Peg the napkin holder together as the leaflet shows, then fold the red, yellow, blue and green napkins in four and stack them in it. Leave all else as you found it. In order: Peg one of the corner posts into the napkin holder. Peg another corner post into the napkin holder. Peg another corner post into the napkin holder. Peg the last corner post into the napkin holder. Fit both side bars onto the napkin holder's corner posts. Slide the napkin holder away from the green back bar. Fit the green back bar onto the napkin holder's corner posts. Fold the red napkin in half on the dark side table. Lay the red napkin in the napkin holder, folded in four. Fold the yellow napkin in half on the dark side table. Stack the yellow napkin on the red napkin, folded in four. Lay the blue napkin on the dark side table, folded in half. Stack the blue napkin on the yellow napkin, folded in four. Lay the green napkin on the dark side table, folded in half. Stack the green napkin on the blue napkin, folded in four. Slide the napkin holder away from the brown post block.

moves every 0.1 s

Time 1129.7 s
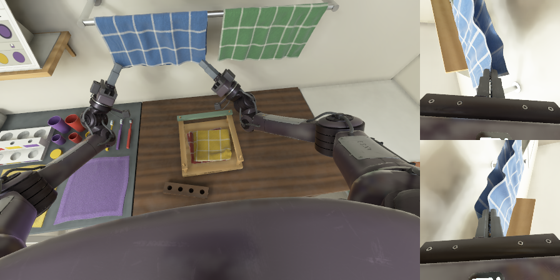C561 R492597380425447540473469409002e579591299 L426594371553439559452536580002e400597264 E492560

R501499497498499501500 L502499497499502499500
R502499495496497502500 L502500495497504498500
R502498494494494504500 L501500493495506497500
R502498492492492504500 L501500491493508497500
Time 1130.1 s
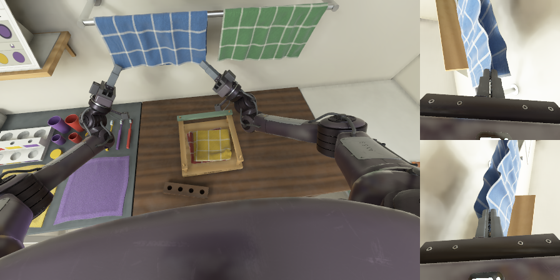C561 R493597379425447539479463409002e580592299 L426594370555440558458540581002e398596263 E492560

R502498492491492504500 L501501491493509496500
R503498492491492505500 L501501491493509496500
R502498491491491505500 L502501491492509496500
R502498491491491504500 L501500491492509497500
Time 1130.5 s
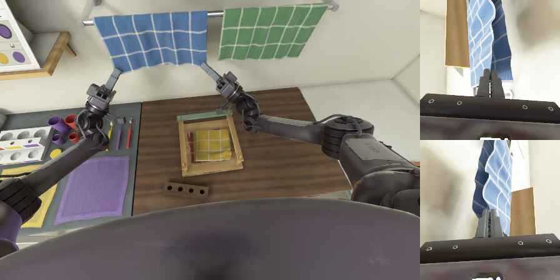C561 R493597375423447536495448415002e583592298 L426595366560444557474554580002e394595259 E492560

R503498491491492504500 L502500490493509497500
R503498490491492504500 L502500489493509496500
R503498490491493504500 L502499489492508496500
R503497490490494504500 L502499489492507497500
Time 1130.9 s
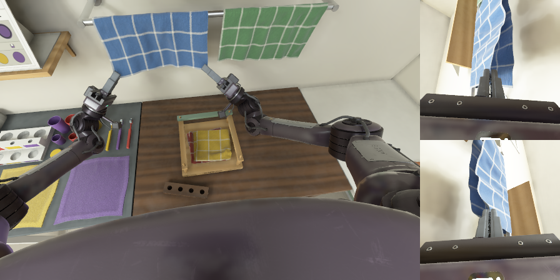C561 R494596372422448535508437423002e587591296 L426595362564447556487564576002e390593256 E492560

R502498489489496502500 L502499488490504497500
R503498488488499499500 L502500487488501497500
R503498486487500498500 L502499486487500498500
R503499485487500498500 L503499486487500499500
